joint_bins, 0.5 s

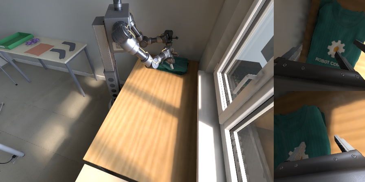R joints 36 -6 -49 67 -21 -84 -89, 586 20 98, 39 -9 -92, -37 -93 -6, 98. L joints 28 2 -17 87 57 -102 -58, 599 237 154, 27 -8 -96, -32 -95 -1, 110. Torso joints 860. Base. Camera 157 -1112 963, 0 66 -75, 100 -4 -3

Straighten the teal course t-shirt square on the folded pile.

139 112 110 86 139 144 134 73 128 128 127 128 128 128 128 255 128 128 128 128
